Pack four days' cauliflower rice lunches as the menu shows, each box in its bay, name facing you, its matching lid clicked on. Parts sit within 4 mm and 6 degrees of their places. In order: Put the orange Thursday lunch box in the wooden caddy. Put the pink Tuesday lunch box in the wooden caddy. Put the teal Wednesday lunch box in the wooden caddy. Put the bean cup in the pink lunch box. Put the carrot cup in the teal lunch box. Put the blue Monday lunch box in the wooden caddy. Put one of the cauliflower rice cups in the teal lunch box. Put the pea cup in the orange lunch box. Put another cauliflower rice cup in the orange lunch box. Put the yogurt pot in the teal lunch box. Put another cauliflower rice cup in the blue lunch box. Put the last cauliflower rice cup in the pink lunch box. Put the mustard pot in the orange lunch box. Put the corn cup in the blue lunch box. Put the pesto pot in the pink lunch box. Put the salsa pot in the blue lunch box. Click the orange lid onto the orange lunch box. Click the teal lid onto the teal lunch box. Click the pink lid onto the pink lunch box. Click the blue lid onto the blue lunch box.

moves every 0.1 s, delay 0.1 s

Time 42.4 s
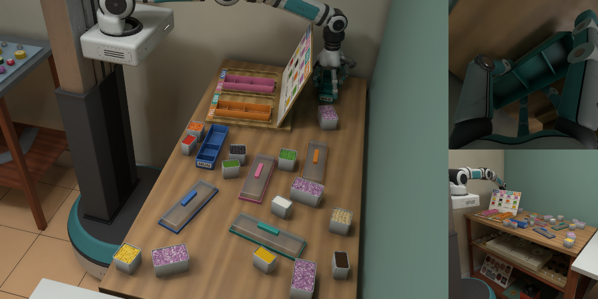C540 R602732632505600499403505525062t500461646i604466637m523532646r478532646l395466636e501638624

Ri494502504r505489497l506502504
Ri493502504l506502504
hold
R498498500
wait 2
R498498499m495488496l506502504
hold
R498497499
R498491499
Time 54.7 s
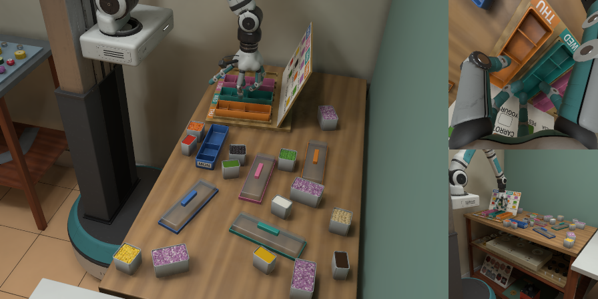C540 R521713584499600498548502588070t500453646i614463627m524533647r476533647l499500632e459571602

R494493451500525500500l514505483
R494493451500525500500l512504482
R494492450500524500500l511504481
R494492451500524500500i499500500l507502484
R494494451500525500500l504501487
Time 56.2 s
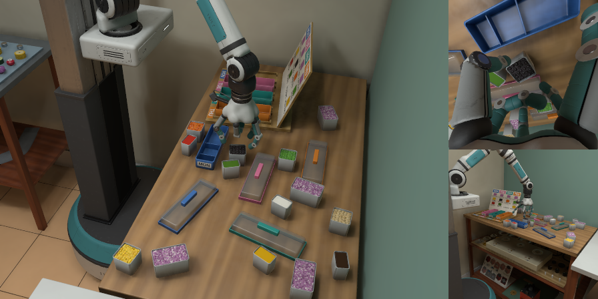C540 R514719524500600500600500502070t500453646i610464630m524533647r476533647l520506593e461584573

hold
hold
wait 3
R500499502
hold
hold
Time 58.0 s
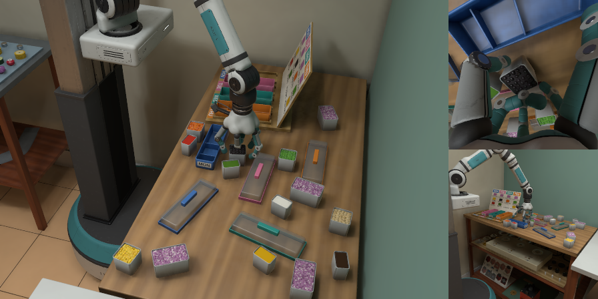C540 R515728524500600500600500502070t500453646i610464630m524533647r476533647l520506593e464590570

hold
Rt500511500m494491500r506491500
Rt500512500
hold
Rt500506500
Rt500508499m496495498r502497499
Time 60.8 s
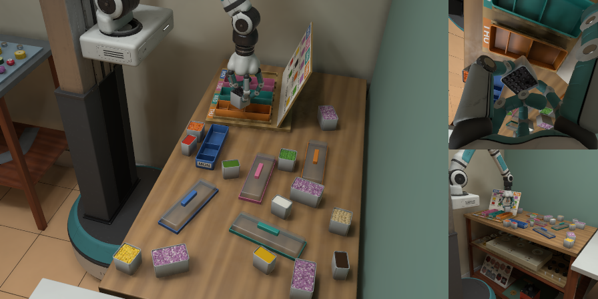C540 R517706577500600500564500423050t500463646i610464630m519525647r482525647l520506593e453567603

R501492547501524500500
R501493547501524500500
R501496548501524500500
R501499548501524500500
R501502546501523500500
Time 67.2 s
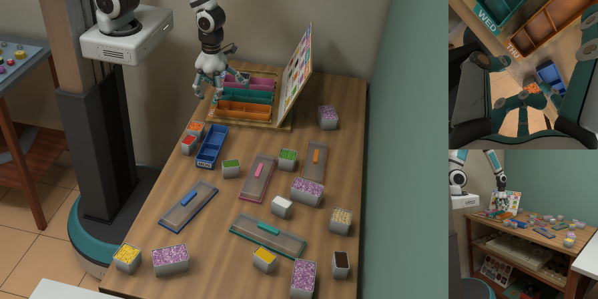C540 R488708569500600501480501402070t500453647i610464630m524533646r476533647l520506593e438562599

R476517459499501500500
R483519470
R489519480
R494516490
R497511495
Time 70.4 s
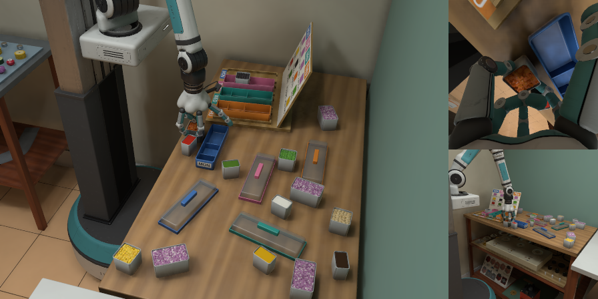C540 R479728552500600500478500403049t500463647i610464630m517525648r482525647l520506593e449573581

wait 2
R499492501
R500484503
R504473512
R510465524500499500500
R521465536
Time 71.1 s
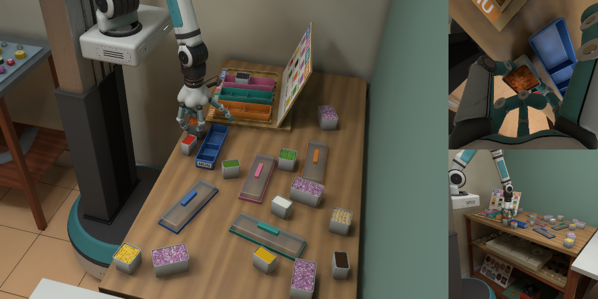C540 R480720555500600500478500402049t500463647i610464630m517525647r482525647l520506593e443567590

R529471545500498500500
R535477548
R538481549501498500500
R539485550501498500500
R538489550501498500500
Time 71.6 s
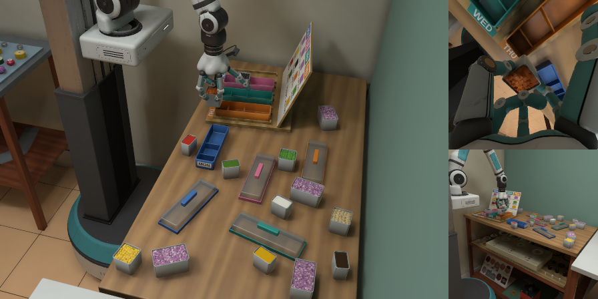C540 R500706582500600499482499402049t500463647i610464630m517525647r482525647l520506593e442563605

R536497546501498499500
R532505541501498499500
R524513531
R516517520501499500500
R508516510
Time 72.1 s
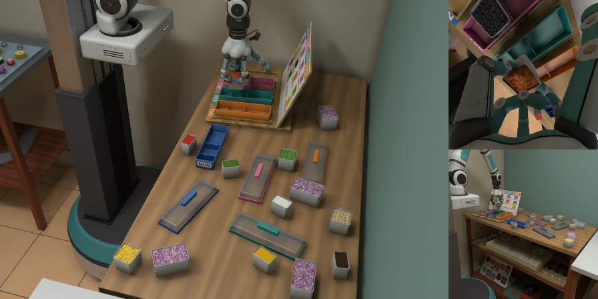C540 R514709601499600499484499401049t500463647i610464630m517525647r482525647l520506593e453567611

R503511504
R500505501
R499501500501500499500
hold
hold
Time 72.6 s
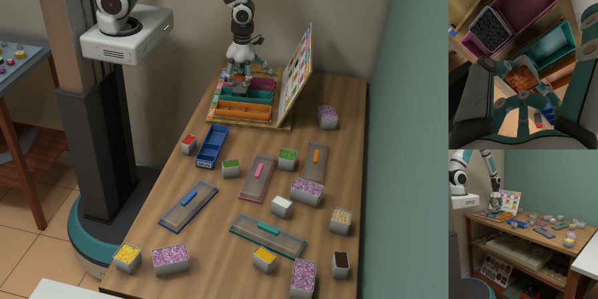C540 R516713603500600500485500401049t500463647i610464630m517525647r482525647l520506593e456568611

hold
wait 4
R498499498
hold
hold
hold
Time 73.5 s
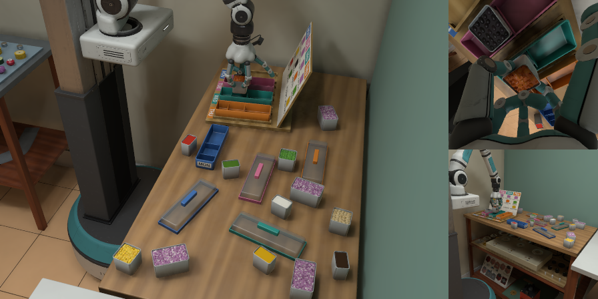C540 R516713603500600500485500401049t500463647i610464630m517525647r482525647l520506593e456568610

R498503499500501500500
R498508499
R498511499500501500500
R499512499
R499513499
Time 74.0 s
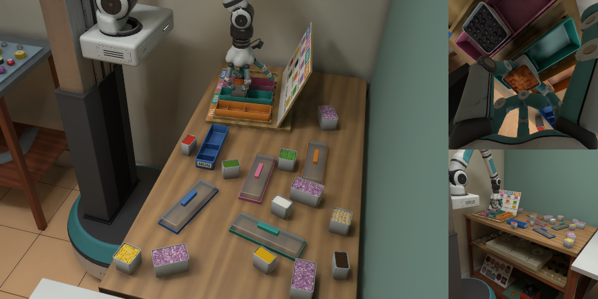C540 R516718603500600500483500401049t500463647i610464630m517525647r482525647l520506593e460570610

R499513499
R498511499
R498508500
R498504500
hold
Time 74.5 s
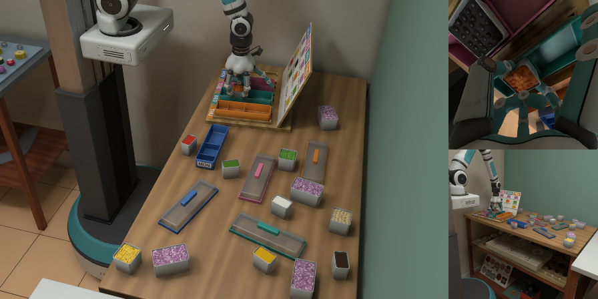C540 R515723603500600500483500401049t500463647i610464630m517525647r483525647l520506593e464573609

Rt500504499m501500499r499500499
Rt500506499
Rt500494500m508509500r492509500
R499500499t500487499m509510499r491510499
Rt500480497m509510499r491510499
Rt500492499m506508500r493510500
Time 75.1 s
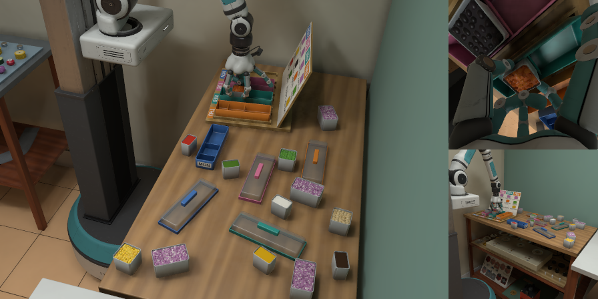C540 R515724603500600500483500401068t500455647i610464630m524533646r476533646l520506593e464573609

Rt500502500m500501501r499502501
Rt500508501m497498501r502497501
Rm496496501r504495501
Rr503496500
Rt500501500m499498500
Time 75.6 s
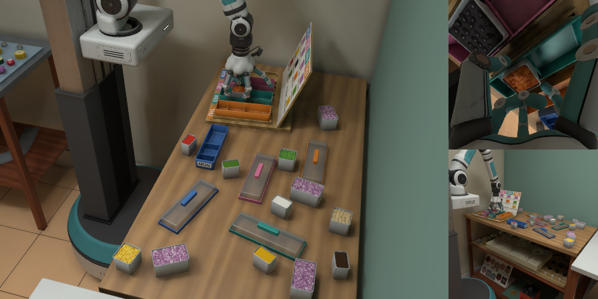C540 R516724603500600500483500401071t500454646i610464630m525534647r475534647l520506593e464573609

hold
hold
R499492500
R499484499500499500500
R497476494500496500500
R494471487500492500500
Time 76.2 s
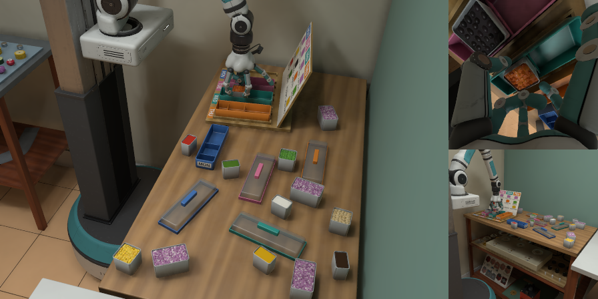C540 R516719602500600500485500401069t500455646i610464630m524533647r476533647l520506593e459570610

R492473478500486500500
R490480471500481500500
R490489472500481500500
R491495477500484500500
R494497484499489500500
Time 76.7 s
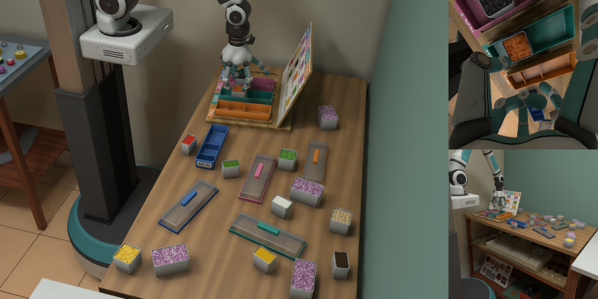C540 R511709590500600501513501401069t500455646i610464630m524533647r476533647l520506593e450566606

R496498490499494500500
R497499495500497500500
hold
hold
hold
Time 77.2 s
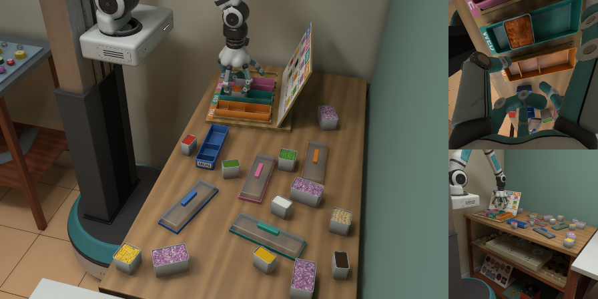C540 R510708586500600500522500402069t500455646i610464630m524533647r476533647l520506593e450566605

R498500495500497500500t500499500i502500500m504505500r497505500l467490547
R496500489500493500500t500496500m505507500r495507500l405469557
R492499480500487500500i501500500l371458529
R489499472500481500500
R487500464499476500500
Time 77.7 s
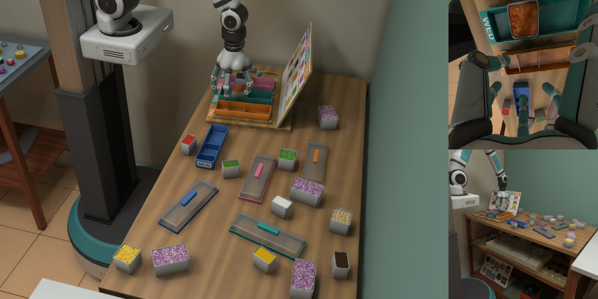C540 R508709579500600500540500408082t500451646i612464630m529539647r471540647l408470645e449566602

R486501460499473500500i501499499l481494486
R486501459500472500500i502499498l492498493
R486501458500472500500l496499496
R486503458499472500500i501500499
R486507460499472500500
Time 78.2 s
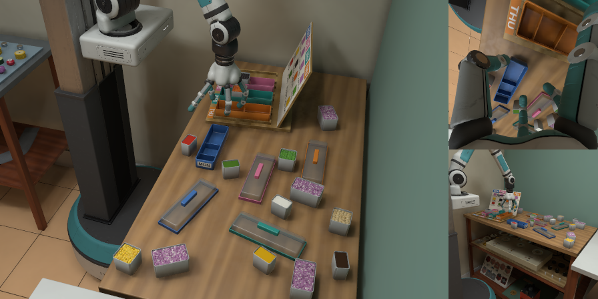C540 R501710556500600500580500440083t500451646i613463629m529540647r471540647l388464630e448568592

R487512464499474501500
R488516468499478501500
R491518476499484500500
R494519484499489500500
R496516492499494500500
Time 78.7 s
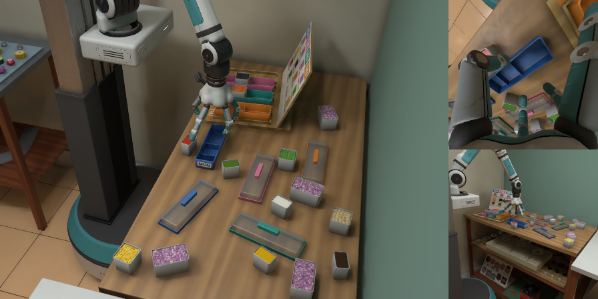C540 R496719541500600500596500473083t500451646i613463629m529540647r471540647l387464629e452574581

R498511497
R499505500500499500500
hold
hold
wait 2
R500499501
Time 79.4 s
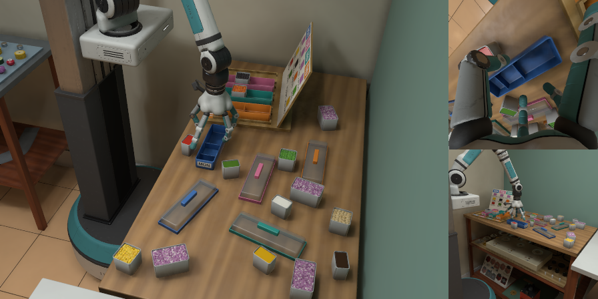C540 R495722540499600500597501475083t500451646i613463629m529540647r471540647l387464629e453575580

hold
hold
hold
R500506500
R500513500500500499500
R500518500
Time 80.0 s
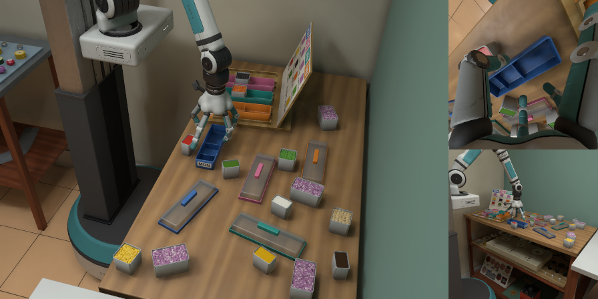C540 R496725541500600500597500475083t500451646i613463629m529540647r471540647l387464629e455577578

R500518500
R499516500
R499511500
R499505500
hold
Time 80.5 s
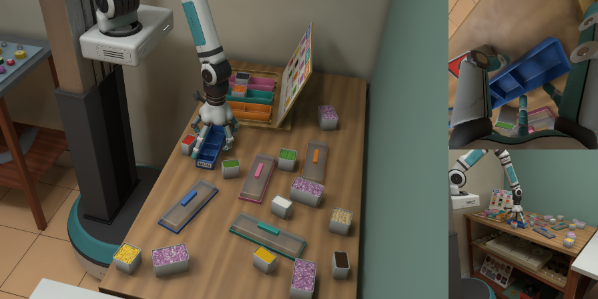C540 R496732540500600500597500475083t500451646i613463629m529540647r471540647l387464629e458581575

hold
Rt500501500m499498500r501499500
Rt500505500m497496500r503496500
Rt500508500m495493500r505493500
Rt500510500m493491500r507491500
Rt500502500m499499500r501499500
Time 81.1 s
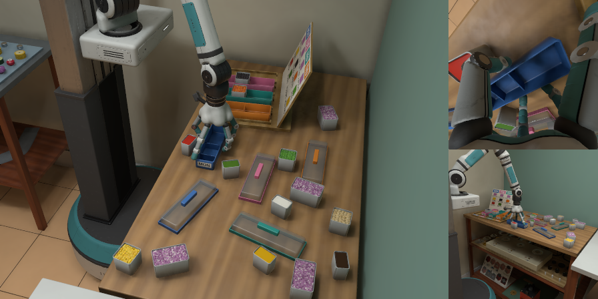C540 R496732540500600500597500475068t500458646i613463629m525534647r475534647l387464629e458581575

Rt500504499i498500502m497497499r502497499l502500502
Rt500509497i495501504m495493497r504494497l505501504
Rt500516495i494502505m491488495r508488496l506502505
Rt500514496i494502505r507490497l506502505
Ri494502505l506502505
Ri494502505m494489497
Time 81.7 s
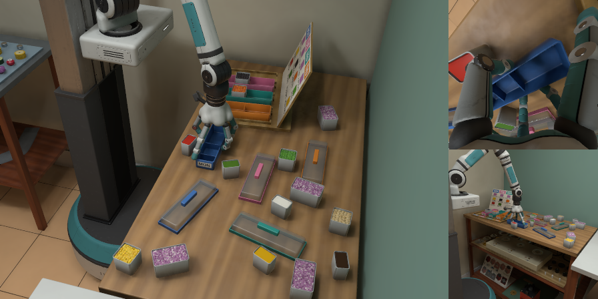C540 R496732540500600499597500475062t500461646i606465635m522532646r478532646l389464631e458581575

Ri494502504r506490497l506502505
Ri494502504m495489497
R499499501i494502504r505490497
R499493501i493502504
R500484503501501499500
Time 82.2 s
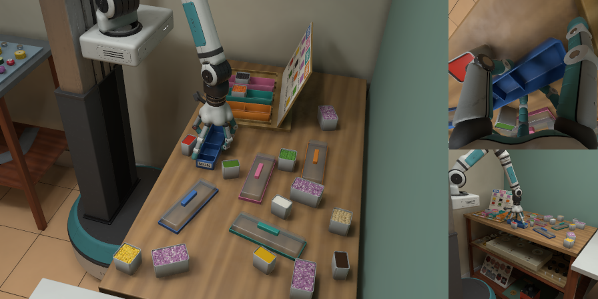C540 R496732540500600499597500475062t500461646i598468641m522532646r478532646l391464632e458581576

R503473510501505499500l506502505
R507464521501510499500i496502502l506502505
R511463533500514499500
R514468542500517499500t500514495i496501502m495489497r504490497l506502504
R516475547501520499500l506502504
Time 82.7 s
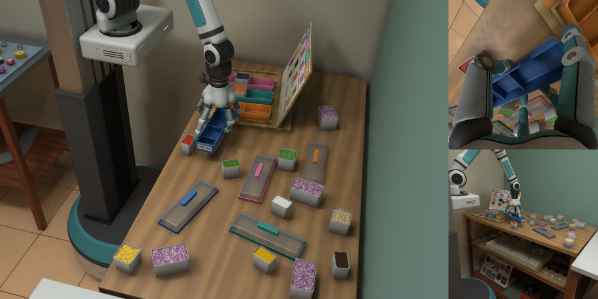C540 R500716551501600499591498459061t500461646i591471644m522531646r478531646l396466637e451570589

R517482549501521499500m496489497l506502504
R517488551501520499500l506502504
R517492553500520499500
R517495553500521499500i499501500l506502504
R517496553501521499500
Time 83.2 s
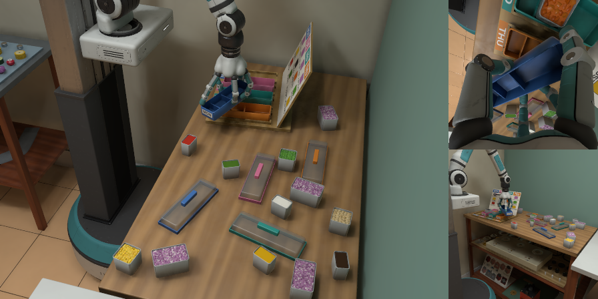C540 R510709579503600498569497428061t500460646i590470645m522531646r478531646l399467639e450566604

R517496553501520499500r503489496l507502504
R517495553500520499500
R517494553500520499500
R517493553500520499500m497489497l507502504
R517495553500520499500
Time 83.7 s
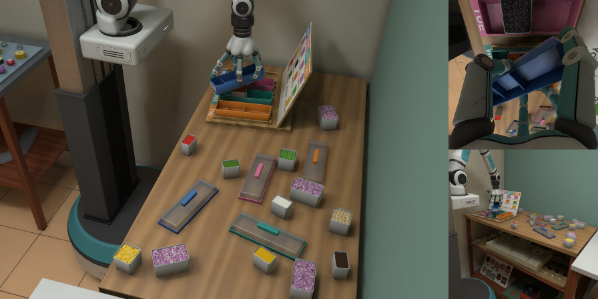C540 R520706611503600496534495406061t500460646i590471645m522531646r478531646l403468641e452566615

R518497553500520498500
R517501552500521499500
R517505550501521499500
R515514545501518499500r502489497
R513521537500515500500
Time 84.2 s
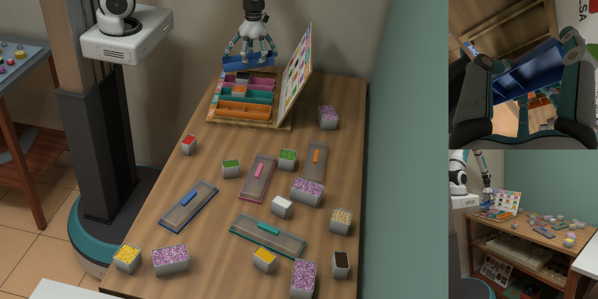C540 R530708636503600494500494400061t500460646i590471644m522531646r478531646l404469642e461571627

R508525525500510500500
R504526514501506499500
R501520505
R499513501t500515495m498489498r501489497
R499505499500500500500
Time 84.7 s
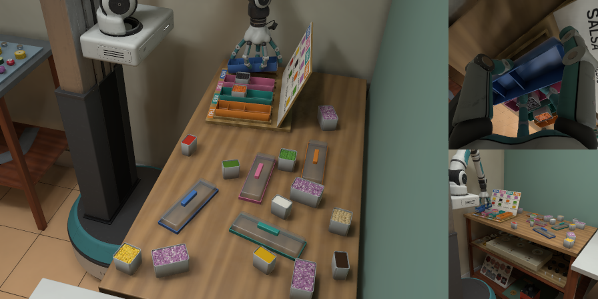C540 R533720646502600494486494401061t500460646i590471644m522531646r478531646l405469642e470579632

hold
hold
hold
hold
Rm499488497r501488496
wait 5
R498499499
hold
hold
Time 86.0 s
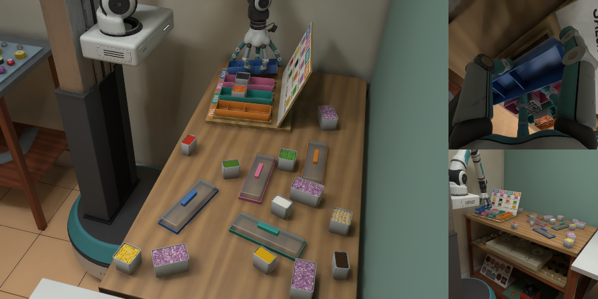C540 R533721646502600493486494401061t500460646i590471644m522531646r478530646l405469642e470579632

R499498499
Rm500489497
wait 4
R499499499500500502500
R500499499501500504500
R501499498501501506500m501489498
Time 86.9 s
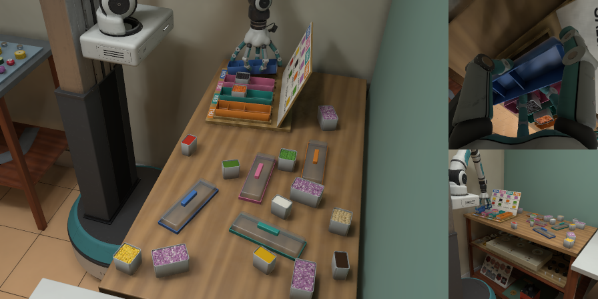C540 R533721646499600494486494401061t500460646i590471644m522531646r478530646l405469643e471580632

R500499498501501507500
R500499499500500506500
R499498499500500504500
R499498499
hold
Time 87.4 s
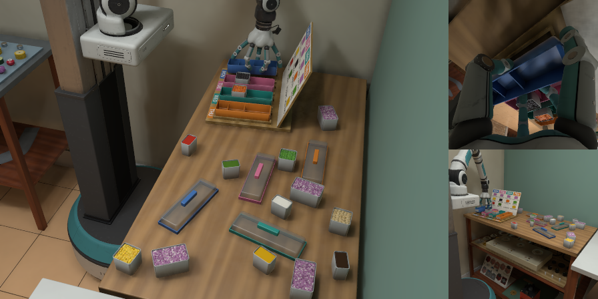C540 R533721646490599495486493401061t500460646i590471644m523531646r478530646l405469643e474583632

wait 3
R499500499r500488496
R498502499
R498504499
R499505500
R499505500
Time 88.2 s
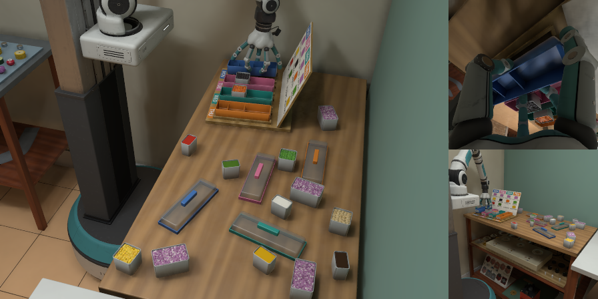C540 R533724646490599494486493401061t500460646i590471644m523531646r478530646l405469643e475584632

R499504500
R497502501
R496500502
R496501502501501500500
R498502500503500500500
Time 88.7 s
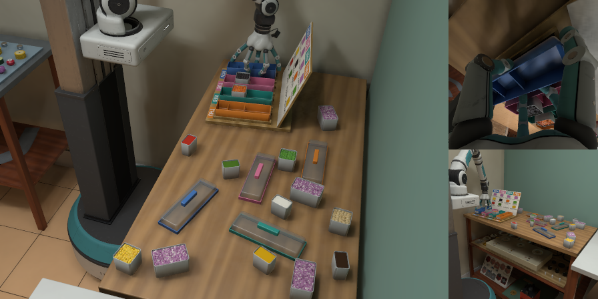C540 R533725646490599495485493401061t500460646i590471644m523530646r478530646l405469643e475584633

R499504498504500501500
R500505497504500501500
R500505497504500501500
R500504498503500501500
R500502498502500501500
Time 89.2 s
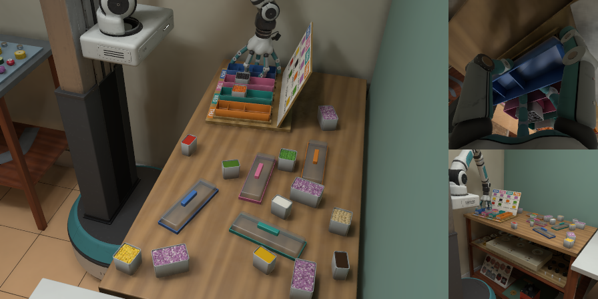C540 R533728646488599501486500401061t500460646i590471644m523530646r478530646l405469643e478586630

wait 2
Rm500491498r501490497
Rt500508498m501495500r500495499l502501501
Rt500499500i499500500m500500501r499500500l500501500
Ri499500500m501500500l500500501
Ri500501500m501500500r499501500l500499500
Rt500500499i501500500m501501500l501500500
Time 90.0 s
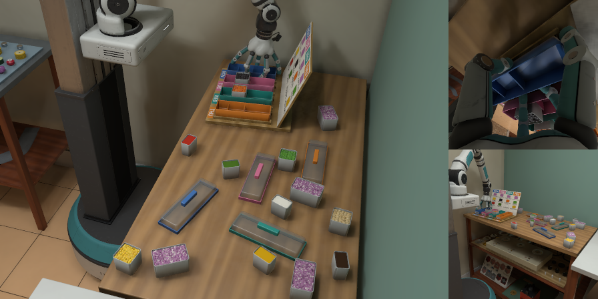C540 R533728645487599502486500401064t500457647i590471644m523531647r477531646l404469642e478587630

Rt500499500m502502500r498502500l506501503
Rt500495500i504498498m504506500r496505500l497499497
Rt500492500i513495493m505507500r495507500l490496493
R499500500t500494500i516495490l484493488
Rt500498500i515495490m503505500l480492483
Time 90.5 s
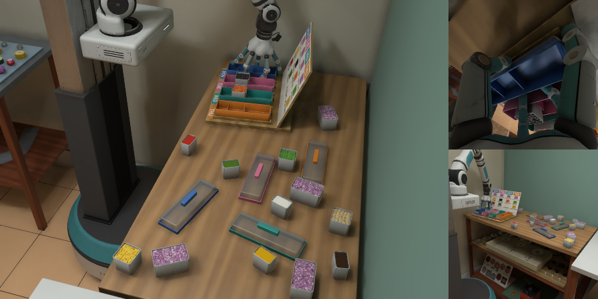C540 R533728646487599502486501401078t500450647i601467639m527536646r473537646l403469642e478587630

Rt500501500i510497492m503505500l483493485
Ri506498495l492498493
Ri507498494m502505500r500501500l495499496
Ri509497492l496499496
R500495498i510497491m502505500l496499496
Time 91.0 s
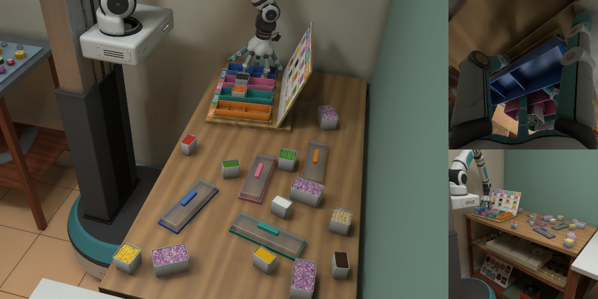C540 R533728646487599502486500401080t500451647i604466637m528537646r472539646l392465634e478587630

R500488498i511497489m502506500l496499496
R500476495500500500500l498499498
R500463489500499500500i510498490m500503501l495498495
R497459475500497500500m499498500
R495463459500495500500i505498496l497499498
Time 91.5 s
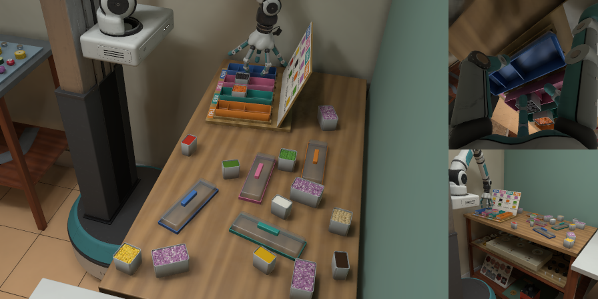C540 R533717642487599502488500401084t500451647i612464630m530543647r472539646l392465633e471579626

R494472447500493500500i503499497m499497500l497499498
R494481441500491499500i500500499l496499496
R494488438500491499500i499500501l497499497
R494492437499491500500
R494495437499491500500
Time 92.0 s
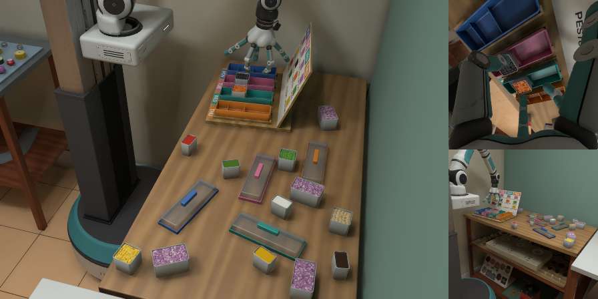C540 R530705612488599501502501400081t500451647i614463628m529540647r472539646l389464631e463573613

R494497437499491499500
R494498437499491499500
R494499437500491499500
R494501437500491499500
R494501437499491498500
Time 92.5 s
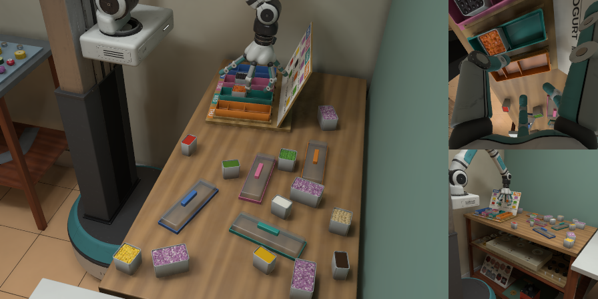C540 R528705578490599499519501402081t500451647i613463629m529540647r472539646l389464631e462574599

R494499439499492498500
R494499442500493499500
R495498450500494499500
R496497460499495499500
R497496472499496499500
